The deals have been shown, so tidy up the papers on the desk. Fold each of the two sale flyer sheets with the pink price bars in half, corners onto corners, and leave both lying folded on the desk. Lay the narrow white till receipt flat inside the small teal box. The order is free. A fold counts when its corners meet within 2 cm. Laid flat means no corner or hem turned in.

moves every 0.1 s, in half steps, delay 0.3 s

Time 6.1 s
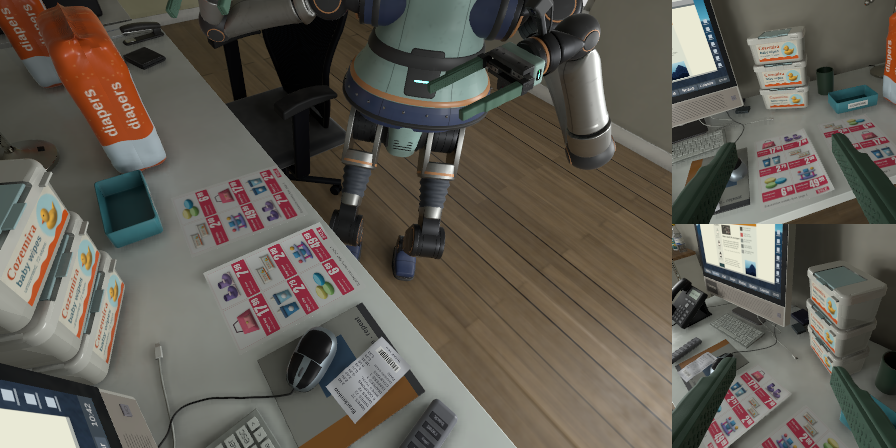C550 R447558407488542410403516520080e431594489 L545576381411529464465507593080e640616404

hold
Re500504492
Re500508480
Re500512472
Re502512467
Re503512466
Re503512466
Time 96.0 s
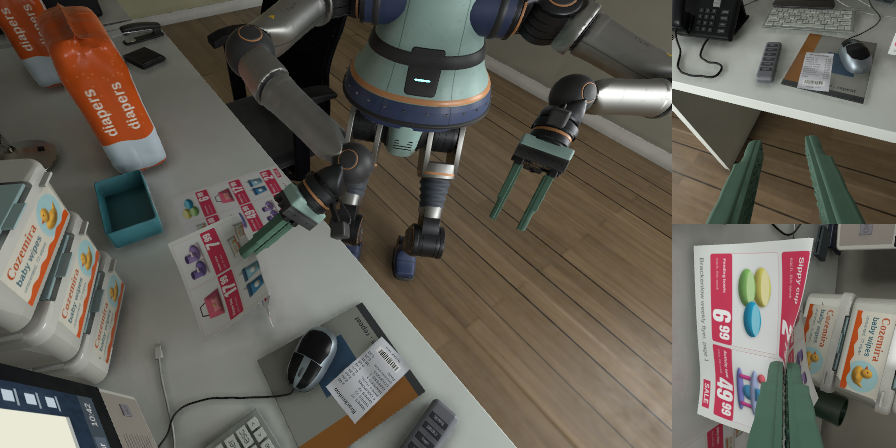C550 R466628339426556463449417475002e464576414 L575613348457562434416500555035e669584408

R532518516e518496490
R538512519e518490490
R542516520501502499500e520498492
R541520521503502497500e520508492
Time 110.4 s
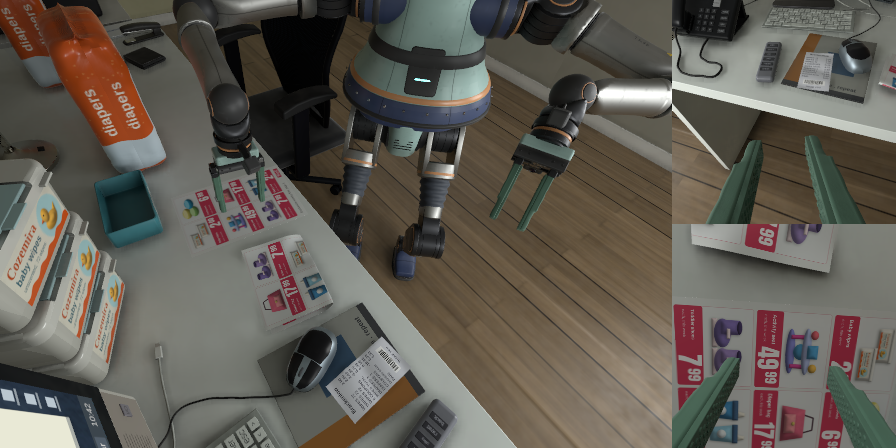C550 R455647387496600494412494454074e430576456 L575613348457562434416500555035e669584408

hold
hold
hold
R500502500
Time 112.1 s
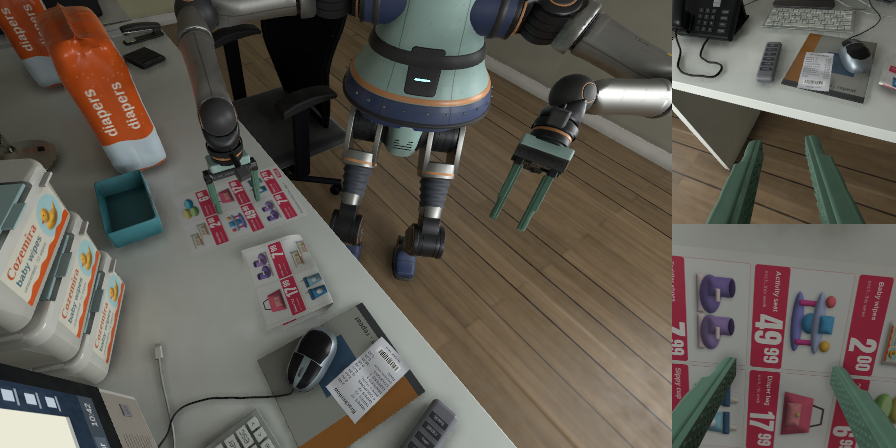C550 R450657395500600500412500452080e429578460 L575613348457562434416500555035e669584408

hold
hold
hold
hold
hold
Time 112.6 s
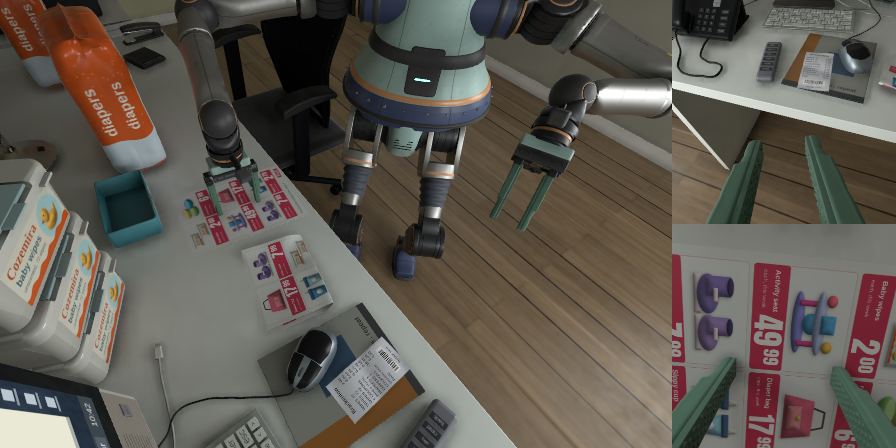C550 R450658395500600500412500452080e429578460 L575613349457562434416500555035e669584408

hold
R500502500
hold
hold
R500504500
hold
hold
R500502500500500500500
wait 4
R500502500500500500493
hold
hold
hold
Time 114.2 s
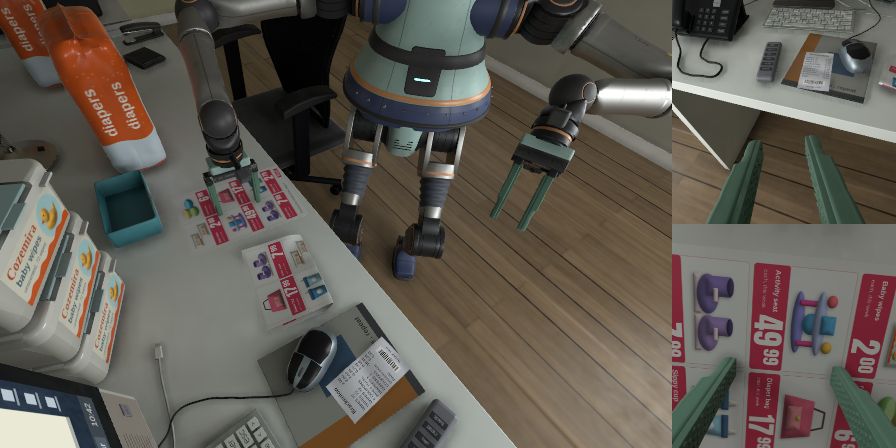C550 R450658395500600500413501452079e429578460 L575613349457562434416500555035e669584408

R500502500500500500495
hold
hold
hold
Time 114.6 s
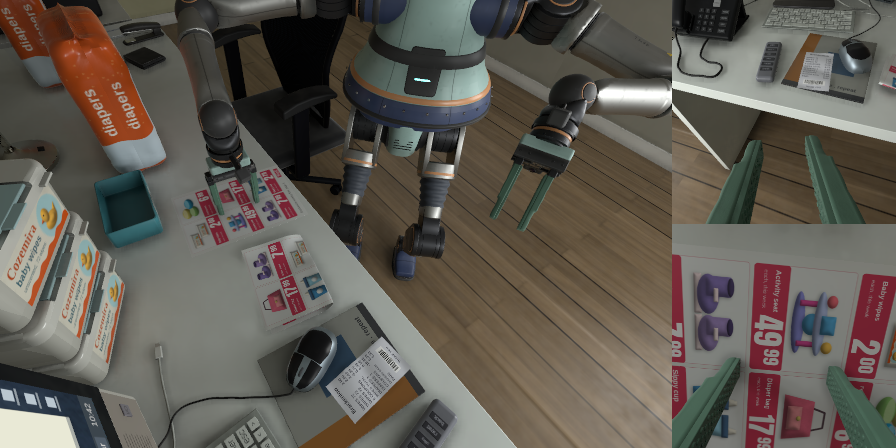C550 R450658395500600500413501452069e429578460 L575613349457562434416500555035e669584408

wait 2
R500498500500500500503
R500492500500500500511
R500484500
R500482500
R500488500
hold
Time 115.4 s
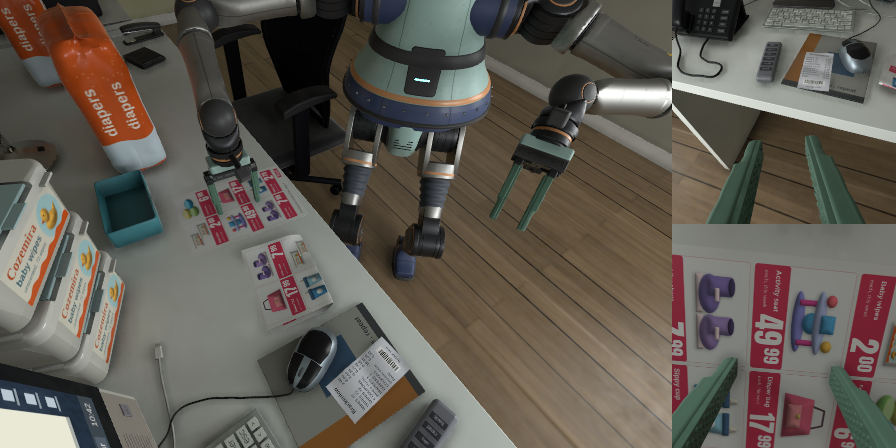C550 R450657395500600500413501452080e429578460 L575613348457562434416500555035e669584408

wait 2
R500502500
R500506500
R500508500
R500506500
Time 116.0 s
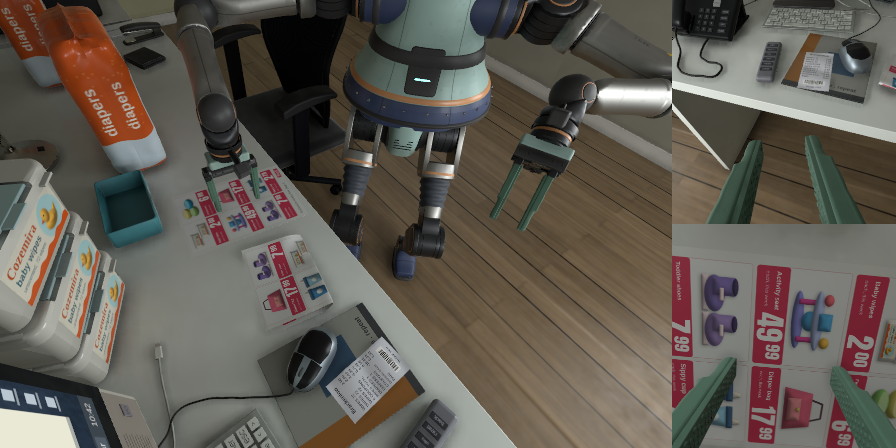C550 R450655395500600500413501452080e429578461 L575613348457562434416500555035e669584408

R500508500
R500510500
R500510500
R500508500
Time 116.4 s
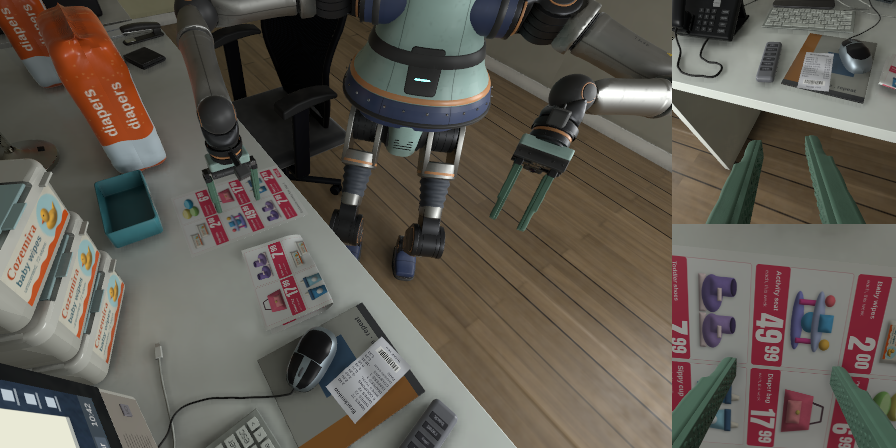C550 R450656395500600500412501452080e429578461 L575613348457562434416500555035e669584408

R500508500
R500508500
R500500500
hold
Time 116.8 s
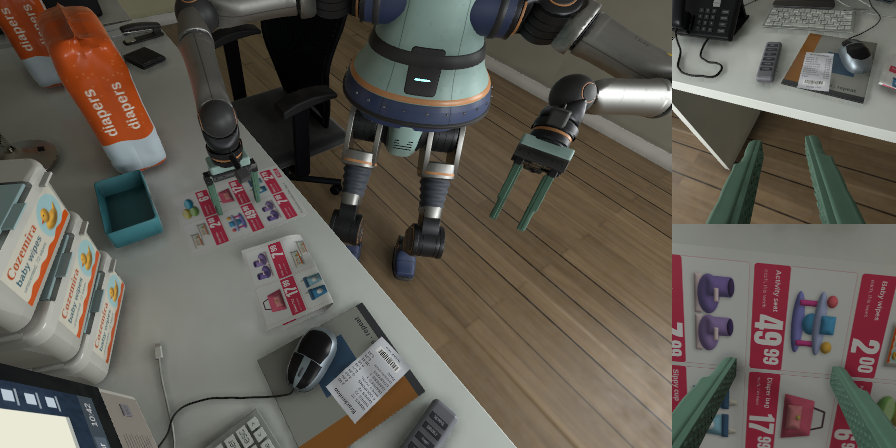C550 R450658395500600501413501452080e429579460 L575613348457562434416500555035e669584408

hold
hold
hold
hold
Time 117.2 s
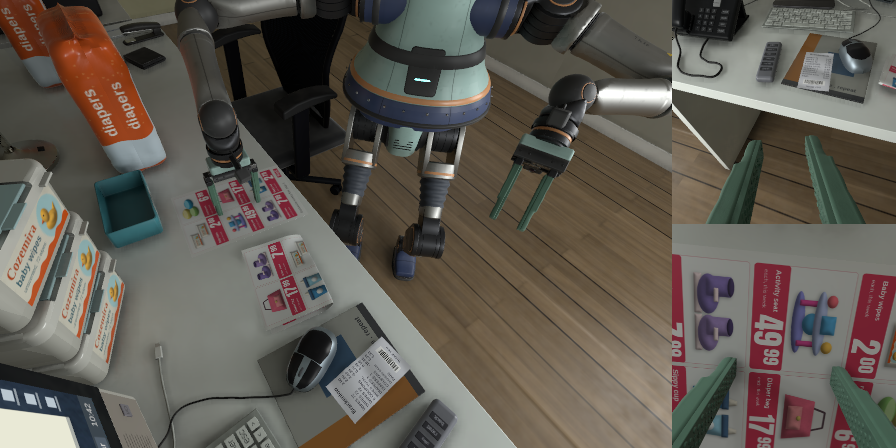C550 R450658395500600501413501451080e429579460 L575613348457562434416500555035e669584408

R500502500
R500504500
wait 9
R500504500500500500494
hold
hold
hold
R500504500500500500494
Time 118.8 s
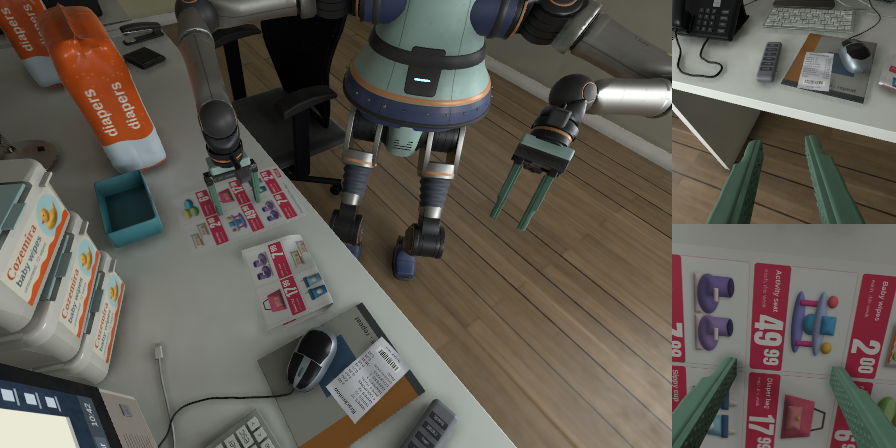C550 R450658395500600500413501452079e429579460 L575613349457562434416500555035e669584408

hold
hold
hold
hold
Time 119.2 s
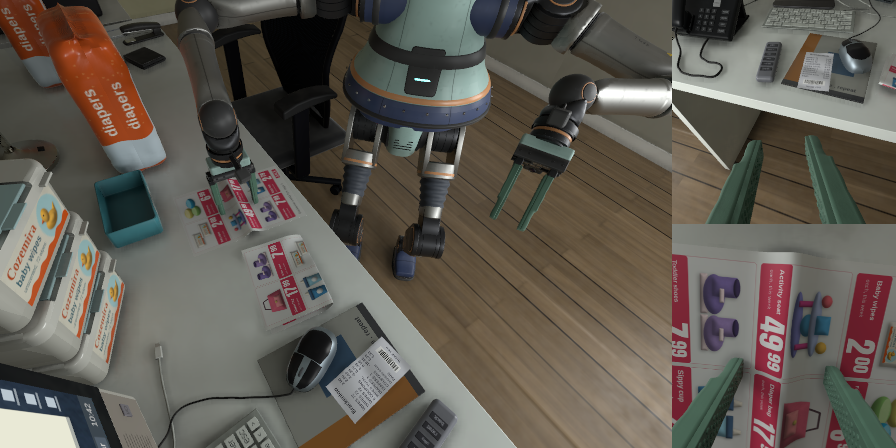C550 R450658395500600500413501452068e429579460 L575613349457562434416500555035e669584408

hold
R500504500500500500494
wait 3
R499504501500500500494
hold
hold
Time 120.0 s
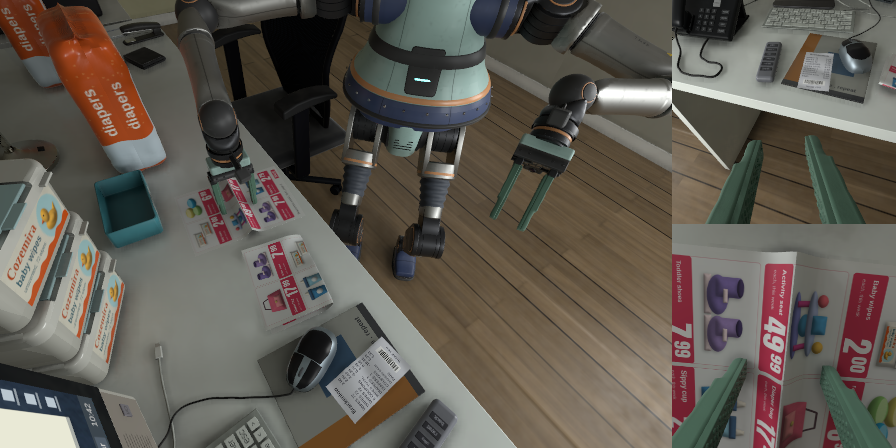C550 R450658395501600500413501452062e429579460 L575613349457562434416500555035e669584408

hold
R501504501500500500494
hold
hold
hold
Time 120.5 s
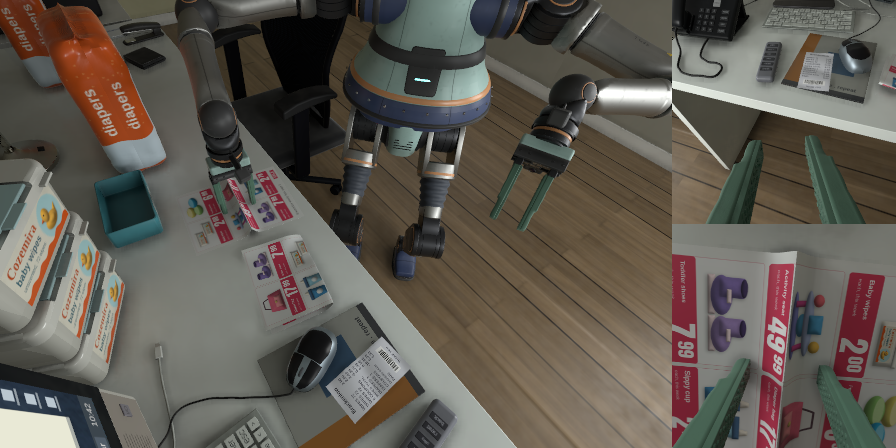C550 R450658395501600500413501452057e429579460 L575613349457562434416500555035e669584408

R499504501500500500493
hold
hold
hold
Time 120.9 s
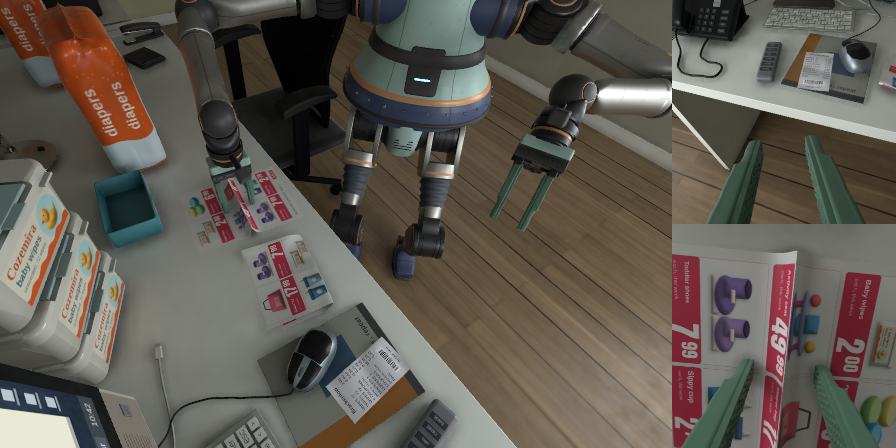C550 R450658395501600500413501452047e429579460 L575613349457562434416500555035e669584408

R500504500500500500496
hold
hold
hold
R500504500500500500494
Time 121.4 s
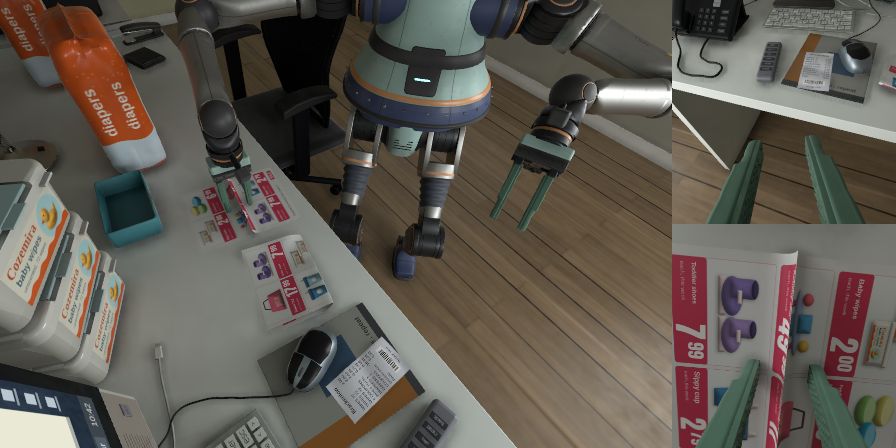C550 R450658395501600500413501452040e429579461 L575613349457562434416500555035e669584408

hold
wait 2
R500504500500500500490
hold
hold
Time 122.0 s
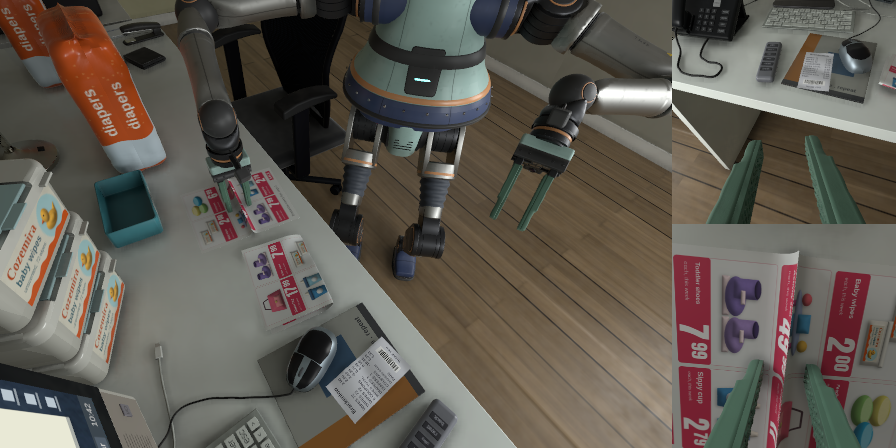C550 R450658395501600500413501452034e429579461 L575613349457562434416500555035e669584408

hold
R500502500500500500490
hold
hold
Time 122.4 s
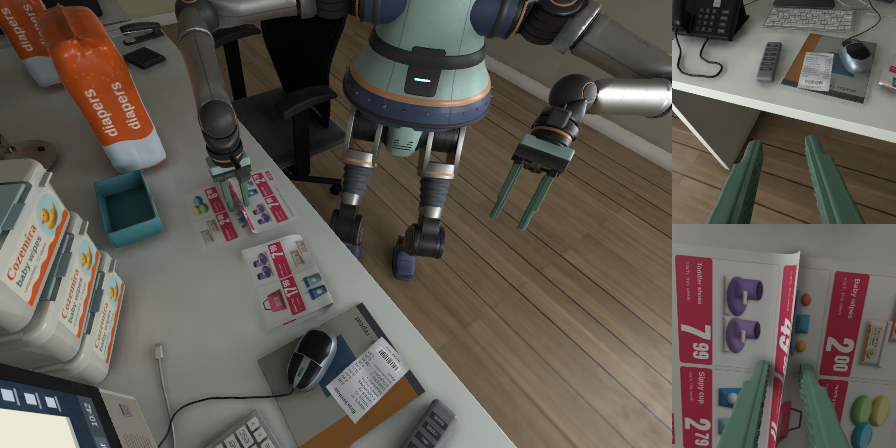C550 R450658395501600500413501452025e429579461 L575613349457562434416500555035e669584408

hold
R500500500500500500493
R500498500
R500494500500500500495
R500492500
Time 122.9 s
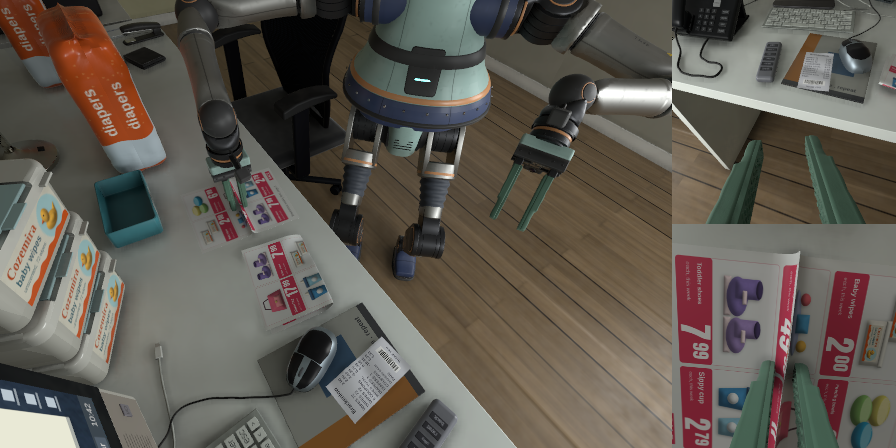C550 R450658395501600500413501452015e429579461 L575613349457562434416500555035e669584408

R500492500
R500494500
R500496500
R500494500
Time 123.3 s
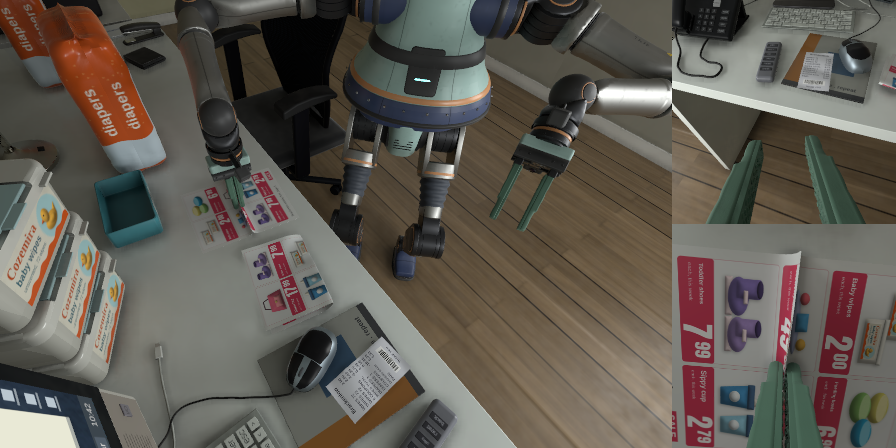C550 R450657395501600500413501452002e429578461 L575613348457562434416500555035e669584408

hold
hold
hold
R499472499496500507500
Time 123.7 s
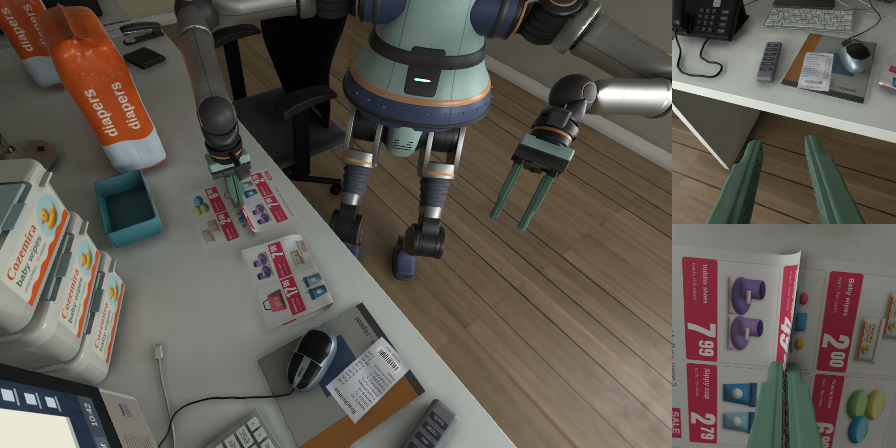C550 R450656395501600500413501452002e429578461 L575613348457562434416500555035e669584408

R496442499493500516500
R496422499490502521500
R494420497487502524500
R492432494484500527500
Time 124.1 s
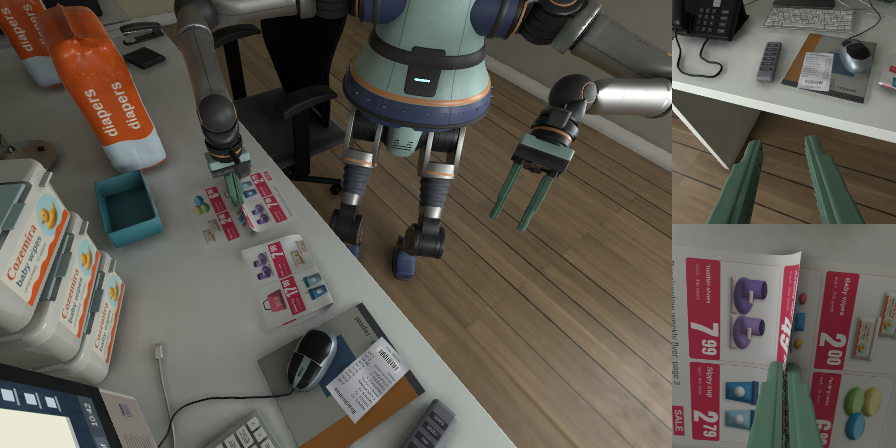C550 R450655395500600500413500452002e428577462 L575613348457562434416500555035e669584408

R487450493486500528500
R483464491487500530500
R483468491486500531500
R486468491483500531500
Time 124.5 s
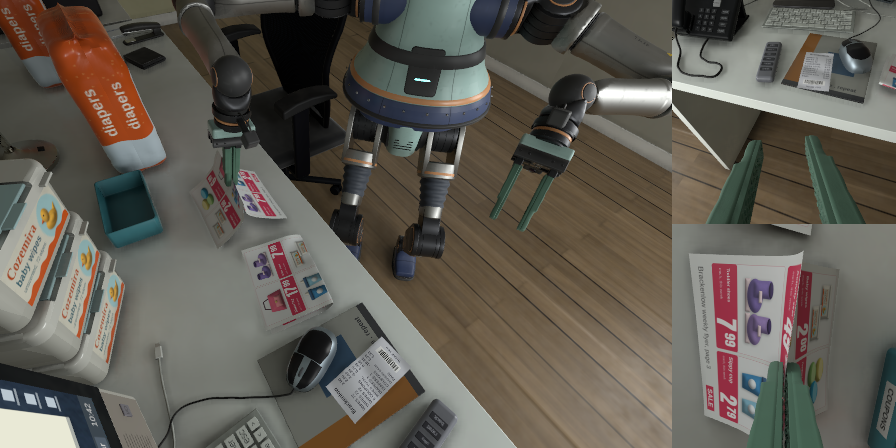C550 R449639394484598490414481453002e428573465 L575613348457562434416500555035e669584408

R486468491484500530500
R486474491484500530500
R487482493484500530500
R489494494484500530500
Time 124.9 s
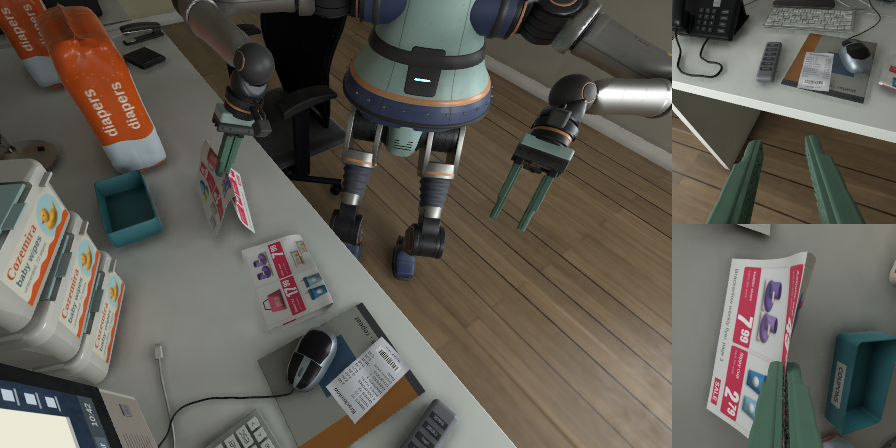C550 R445630392460589478422454457002e428573464 L575613348457562434416500555035e669584408

R490504496484500530500
R494508497487500527500
R497506497489500523500e504508482
R499504499493500513500
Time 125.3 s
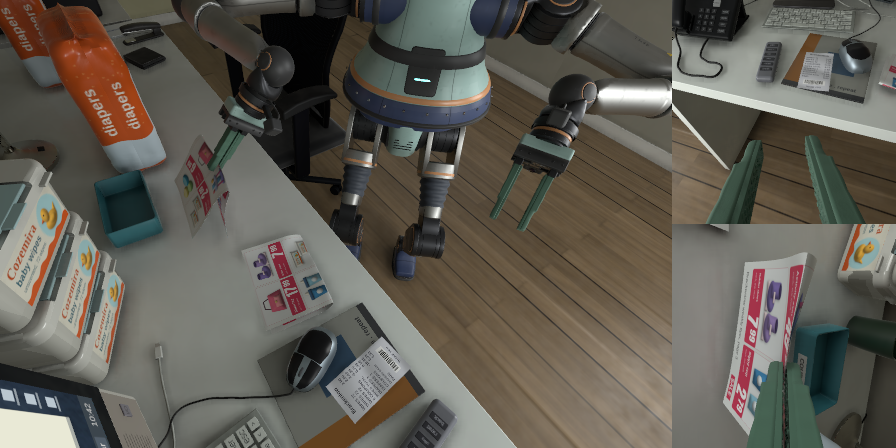C550 R442626390442575468434434464002e428574462 L575613349457562434416500555035e669584408

hold
hold
hold
hold
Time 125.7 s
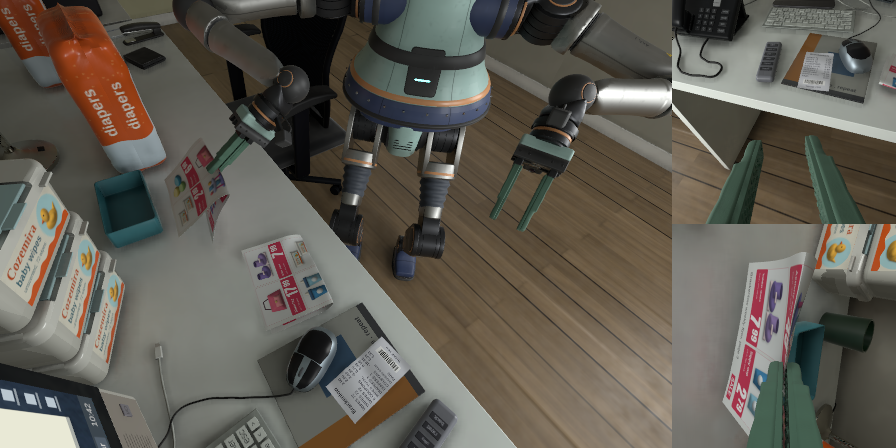C550 R441627390431562462446421470002e429576458 L575613348457562434416500555035e669584408

R497514500
R499526501
R510530507
R524526513
